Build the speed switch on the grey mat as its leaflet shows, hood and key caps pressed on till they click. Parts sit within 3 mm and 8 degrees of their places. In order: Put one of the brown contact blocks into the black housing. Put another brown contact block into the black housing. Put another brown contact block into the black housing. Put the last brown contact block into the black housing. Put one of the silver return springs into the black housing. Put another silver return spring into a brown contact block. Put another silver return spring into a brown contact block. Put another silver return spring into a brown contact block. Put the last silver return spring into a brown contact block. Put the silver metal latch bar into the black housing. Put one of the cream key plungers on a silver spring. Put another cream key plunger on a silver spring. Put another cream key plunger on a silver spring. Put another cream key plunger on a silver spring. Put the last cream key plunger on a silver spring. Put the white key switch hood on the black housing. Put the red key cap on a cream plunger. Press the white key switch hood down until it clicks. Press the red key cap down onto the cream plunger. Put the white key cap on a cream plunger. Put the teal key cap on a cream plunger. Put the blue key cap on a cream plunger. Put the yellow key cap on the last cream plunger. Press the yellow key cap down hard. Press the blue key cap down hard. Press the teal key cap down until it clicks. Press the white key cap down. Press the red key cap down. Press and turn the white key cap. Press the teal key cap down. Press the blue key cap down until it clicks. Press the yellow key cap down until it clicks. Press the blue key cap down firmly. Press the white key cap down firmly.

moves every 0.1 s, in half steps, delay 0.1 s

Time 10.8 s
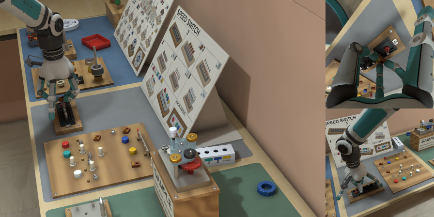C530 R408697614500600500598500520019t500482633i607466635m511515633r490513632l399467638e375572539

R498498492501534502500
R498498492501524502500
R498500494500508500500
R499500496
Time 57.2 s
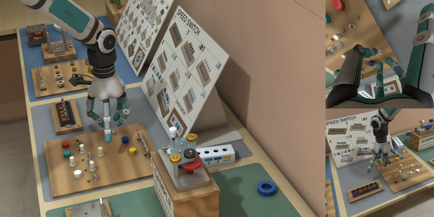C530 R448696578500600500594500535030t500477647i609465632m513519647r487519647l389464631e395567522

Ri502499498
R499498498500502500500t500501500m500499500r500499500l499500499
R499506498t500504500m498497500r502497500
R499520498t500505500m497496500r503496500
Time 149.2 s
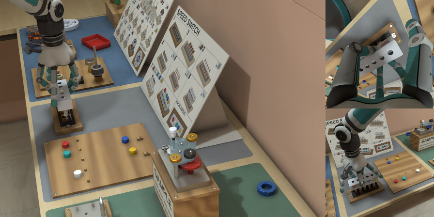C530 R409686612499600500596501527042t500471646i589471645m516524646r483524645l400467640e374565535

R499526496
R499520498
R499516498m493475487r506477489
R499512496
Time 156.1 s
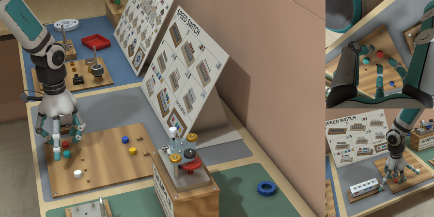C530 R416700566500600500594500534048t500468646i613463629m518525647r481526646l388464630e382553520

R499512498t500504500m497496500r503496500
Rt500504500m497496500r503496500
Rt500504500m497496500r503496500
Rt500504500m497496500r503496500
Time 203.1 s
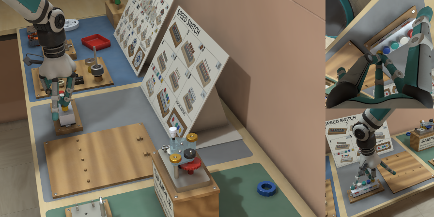C530 R413687597500600500596500527000t500497645i602467638m506505649r494504650l398467639e376558528

R499502496t500500499i496501503m495498497r505497497l504501503
R499504498i503499498l497499498
R497510499i508498494m495497497r505497497l494498495
R497514497i508498494l493498495
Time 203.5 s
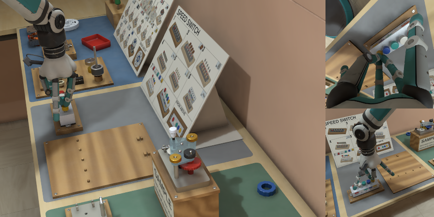C530 R413688597500600500596499527000t500495646i598468641m507506649r494505650l401468641e376558529

R497518497i506498495
R496524495i506498495l495498496
R494526496r505498498
Rt500502499l498499498
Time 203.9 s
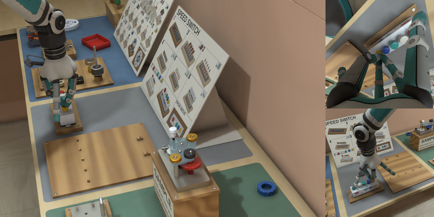C530 R414688597501600501596498527000t500494646i601468640m507506649r494504649l396466637e376559529

Rt500512492i506498495m489489491r511490492l497499498
Rt500522484i505498496m484481483r517482484l498500498
Rt500526479i502499498m481477479r521477479l500501500
Ri500499500l503501502
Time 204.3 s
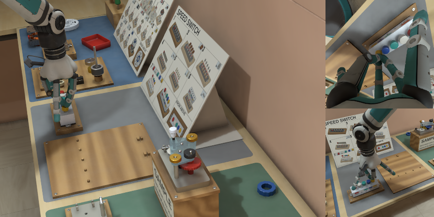C530 R414688597502600501596498527000t500496644i602467638m506505648r494503649l396466636e376559529

Ri499500501l506502504
Rt500524481r521477479l506502504
Rt500525481i500501500m481477479l507502504
R492522494i499501500l506502504
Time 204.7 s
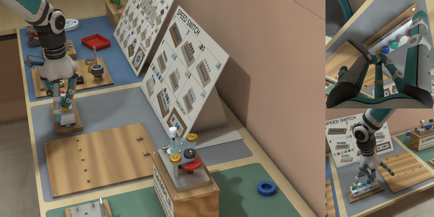C530 R414688597502600501596498527000t500497644i600467640m506504648r494503649l401468640e376559529

R492510494t500523481i499501501m482478479r520478479l506502503
R492498494t500518485i493502504m485483484r517483484l507502504
R492492501t500511491m488488489r513487489l507502503
R492490507t500505496i493502504m492493494r509493494l507502503
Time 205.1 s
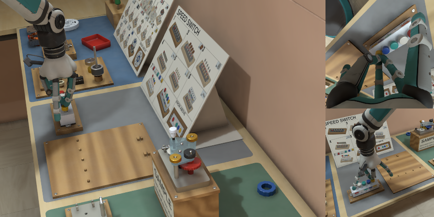C530 R413687598501600500596499527000t500497644i595469643m506505648r494504649l410471645e376558529

R489492518t500498500i493502504m496499498r505499498l507502503
R488498523i499500500r504499498l500500499
R493506517t500499499i504499497m496499498l493498496
R498510507i508498495r505499498l488496494
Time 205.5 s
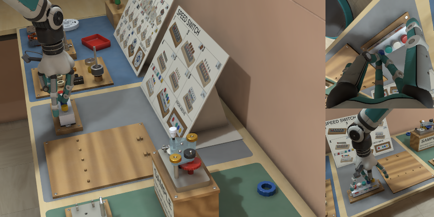C530 R411687602500600500596500527000t500494644i590470645m506506649r493505650l414472646e375560531

R501512502i507498495l489496494
R499518498t500501500i505498496l492497496
R499520498i504498497l495498497
R497522499
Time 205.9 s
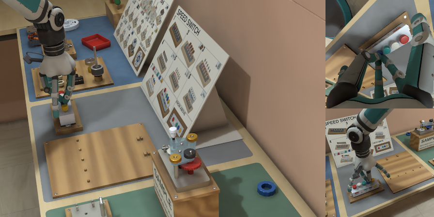C530 R412688603501600500596499527000t500494645i599468639m506505648r493503649l401467640e376561532

Ri502499499l498500499
Rt500501499
Ri501500500m496499499r505502500l499500499
hold
R494518496t500501499
R494508496m496499498r505503500
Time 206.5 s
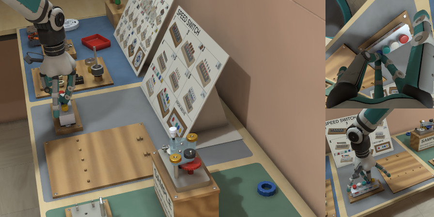C530 R412688603501600500596499527000t500493644i602467638m505506648r492502648l399467638e376562532

R493498498
R490490501m496498498
R487488506
R485490518
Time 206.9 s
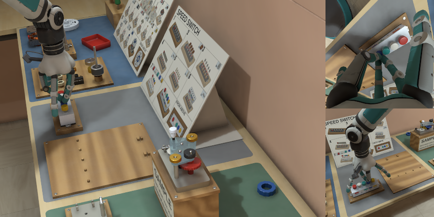C530 R411688603501600500596500527000t500493644i602467638m505507648r493504649l399467638e375561532

R485496524t500506497i501500499m493494495r508496496l499499499
R490506516t500507497m493493495l498499499
R496512506t500503499i496501502m495496497r506499498l504501503
R498514501t500499500m497498498r504501499l504502503
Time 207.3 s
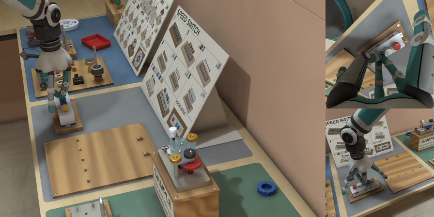C530 R408688608500600500596500527000t500495644i602467638m505506648r493504649l397466637e374563534

R499520496i498501501l503501502
R499524496i501500500l499500500
R497524497i502499499l498499499
R495524497i502499499
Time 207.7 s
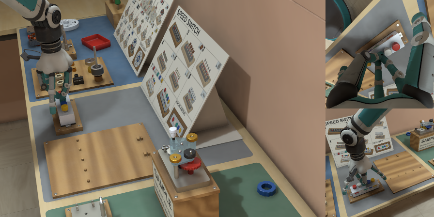C530 R409688608501600501596499527000t500493644i599468640m505505648r493502648l400468640e374564534

Rl499500499
Rr504504501
Rt500501499
R496520495r504505501
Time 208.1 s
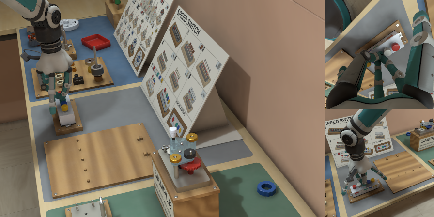C530 R409688608501600500596499527000t500493644i601467639m505505647r493501647l399467639e374564535

R496508495t500500499
R497496497
R496490501501500502500
R494488508
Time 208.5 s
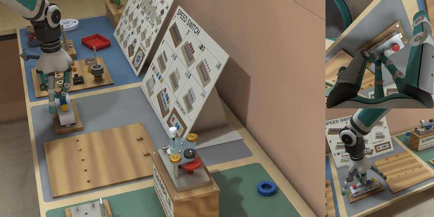C530 R408688608501600500596499527000t500492643i601467639m505506648r492503648l399467638e374564534

R492490520t500508497i501500499m493493495r508497496l499499499
R491496524t500493503i512496490m497499502r502504503l489496491
R493504517t500495503
R496510508t500497503
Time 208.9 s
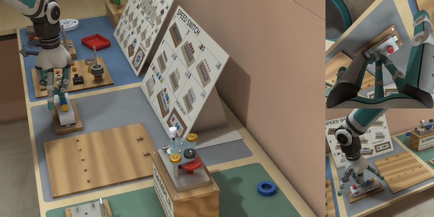C530 R407687613500600500596500527000t500494643i603466637m505506649r493505650l396466636e373565536

R497516499t500500501
R497524497t500502500r503501499
R497528497t500503500
R495532497m497500499
